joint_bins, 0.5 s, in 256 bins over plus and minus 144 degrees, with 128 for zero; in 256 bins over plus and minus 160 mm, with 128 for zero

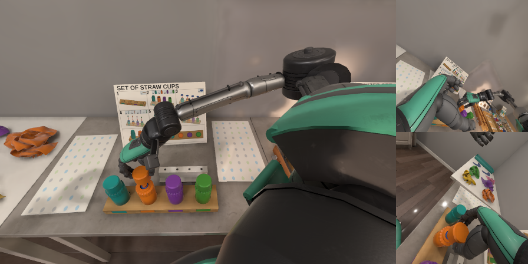R joints 90 68 -106 130 64 -44 26, 378 -126 187, -2 -1 -100, 70 71 -2, 42, tips 14 17 124, 24 74 125, 5 74 125, -10 43 55, -22 42 50. L joints 42 50 -32 82 142 -77 10, 455 162 377, -60 -80 -6, -80 60 2, 82, tips 15 2 124, 21 -95 125, 4 -95 125, -12 -96 122, -27 -93 108. Torso joints 388. Base. Head -44 42. Camera 67 -57 612, 52 -52 -68, -70 -72 1

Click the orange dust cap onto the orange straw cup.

128 127 128 128 128 129 128 71 129 129 128 128 128 128 128 128 128 128 128 128 128 128 128 128 128 128 128 128 128 128 218 128 128 128 128 128 128 128 128 128 128 128 128 128 128 128 128 128 128 128 128 128
